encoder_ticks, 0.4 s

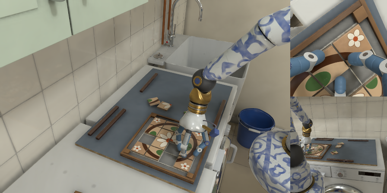R joints -41 25 -29 122 47 41 -50, 427 182 48, 1 31 -95, 89 42 15, 40, tips 0 -31 146, 20 12 145, -24 17 146. Torso joints 518. Base. Camera 307 768 651, 36 -75 -55, -90 -44 2
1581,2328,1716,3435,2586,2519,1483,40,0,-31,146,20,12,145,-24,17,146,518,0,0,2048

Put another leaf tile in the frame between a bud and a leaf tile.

1587,2334,1721,3435,2594,2517,1472,45,0,-34,146,28,16,146,-28,16,146,518,0,0,2048
